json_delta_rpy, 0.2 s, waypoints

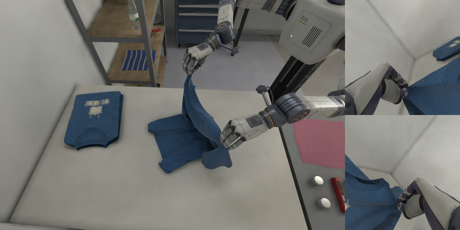R 793 -69 1093, 50 3 -87, 86 6 50, 0, tips 15 35 122, 21 46 124, 4 43 123, -12 47 122, -28 49 109. L 858 262 1094, 49 -10 -86, -85 17 -50, 0, tips 16 -32 123, 21 -46 124, 5 -45 125, -12 -47 122, -28 -49 109. Base. Camera 1121 407 1641, -24 -48 -84, -88 48 -2

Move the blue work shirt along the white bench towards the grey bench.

{"right": {"position": {"x": -14.0, "y": 1.7, "z": -0.2}, "thumb": {"thumb_x": 4.1, "thumb_y": 32.2, "thumb_z": -16.1}, "index": {"index_x": -2.0, "index_y": -19.3, "index_z": -11.0}, "middle": {"middle_x": 1.2, "middle_y": -6.6, "middle_z": -4.0}, "ring": {"ring_x": 0.0, "ring_y": 0.5, "ring_z": 0.0}, "little": {"little_x": 0.1, "little_y": 0.0, "little_z": 0.0}}, "left": {"position": {"x": -13.8, "y": 3.4, "z": -0.1}, "thumb": {"thumb_x": 3.7, "thumb_y": -36.6, "thumb_z": -18.3}, "index": {"index_x": -2.5, "index_y": 20.4, "index_z": -10.8}, "middle": {"middle_x": 0.6, "middle_y": 9.6, "middle_z": -5.8}, "ring": {"ring_x": 0.0, "ring_y": -0.5, "ring_z": 0.0}, "little": {"little_x": 0.2, "little_y": -0.6, "little_z": 0.0}}, "base": {"forward": 0.0, "left": -0.1, "turn_left": 0.0}}
